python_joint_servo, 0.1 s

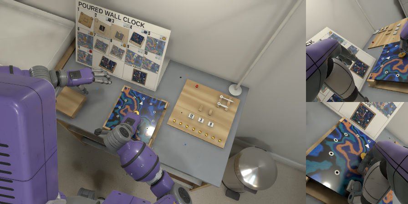R joints 46 26 -52 125 1 -98 62, 415 -64 32, -2 1 -100, 99 -11 -2, 11, tips 17 29 104, 18 67 108, 6 43 74, -10 40 66. L joints 107 60 -104 111 86 -14 -8, 510 100 139, 22 -31 -93, -53 76 -38, 96, tips 15 9 124, 21 -102 125, 4 -102 125, -12 -103 122. Torso joints 439. Base. Camera 152 -238 1033, 37 11 -92, 28 -96 0
right.servo_j([0.796, 0.458, -0.905, 2.178, 0.022, -1.706, 1.076])
right.gripper.move(0.011)
right.move_thumb(0.017, 0.029, 0.104)
right.move_index(0.018, 0.067, 0.108)
right.move_middle(0.006, 0.043, 0.074)
right.move_ring(-0.010, 0.040, 0.066)
left.servo_j([1.873, 1.047, -1.809, 1.936, 1.502, -0.238, -0.145])
left.gripper.move(0.096)
left.move_thumb(0.015, 0.009, 0.124)
left.move_index(0.021, -0.102, 0.125)
left.move_middle(0.004, -0.102, 0.125)
left.move_ring(-0.012, -0.103, 0.122)
torso.move(0.439)
base.move(0.000, 0.000, 0.000)

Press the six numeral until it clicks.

right.servo_j([0.809, 0.467, -0.916, 2.193, 0.029, -1.723, 1.086])
right.gripper.move(0.021)
right.move_thumb(0.019, 0.021, 0.111)
right.move_index(0.018, 0.068, 0.107)
left.servo_j([1.873, 1.049, -1.809, 1.939, 1.498, -0.239, -0.140])
left.move_thumb(0.015, 0.008, 0.124)
left.move_index(0.021, -0.102, 0.126)
